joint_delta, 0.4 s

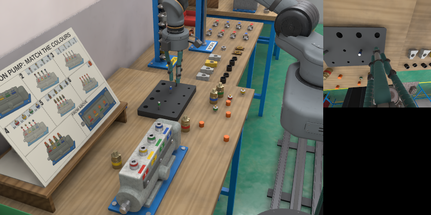R joints 52 -38 52 89 -12 45 -67, 565 -228 823, 0 0 -100, 66 -75 0, 22. Torso joints 754. Base. Camera 182 950 1512, 30 -78 -56, -94 -34 -3

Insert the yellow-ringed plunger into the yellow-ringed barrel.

R501499504501502493502500
